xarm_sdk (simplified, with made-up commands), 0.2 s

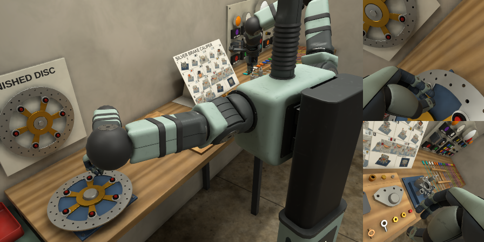R 453 -299 1072, 0 0 -100, 62 -79 0, 23, tips 13 21 104, 20 58 105, 5 57 105, -9 34 55. L 385 480 924, -1 0 -100, -84 -54 0, 0, tips 13 -35 103, 20 -46 105, 5 -46 105, -9 -34 55. Base. Camera -409 618 1511, 75 -45 -49, -55 -83 -8
right.set_servo_cartesian([453.1, -298.6, 1072.0, -179.9, -0.2, 38.1])
right.set_gripper_position(247)
right.move_thumb(12.7, 21.3, 104.3)
right.move_index(19.6, 57.5, 105.0)
right.move_middle(5.0, 57.1, 104.9)
right.move_ring(-8.6, 34.0, 55.0)
left.set_servo_cartesian([384.7, 479.7, 923.6, 179.7, 0.4, -57.3])
left.set_gripper_position(0)
left.move_thumb(12.5, -34.9, 103.4)
left.move_index(19.9, -46.0, 105.3)
left.move_middle(5.1, -46.3, 104.6)
left.move_ring(-8.6, -33.6, 54.6)
base.move(0.0, 0.0, 0.0)

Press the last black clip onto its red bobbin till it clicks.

right.set_servo_cartesian([454.3, -297.4, 1071.5, -179.9, -0.2, 38.1])
right.set_gripper_position(246)
right.move_thumb(12.0, 20.6, 104.5)
right.move_index(19.6, 58.4, 104.6)
right.move_middle(5.0, 57.7, 104.9)
right.move_ring(-8.6, 34.0, 54.9)
left.set_servo_cartesian([411.6, 506.9, 918.3, 179.6, 0.3, -57.0])
left.set_gripper_position(22)
left.move_thumb(12.1, -31.8, 104.1)
left.move_index(19.8, -46.6, 105.5)
left.move_middle(5.1, -47.3, 105.1)
left.move_ring(-8.6, -33.7, 55.6)
base.move(-0.1, 0.2, 0.0)
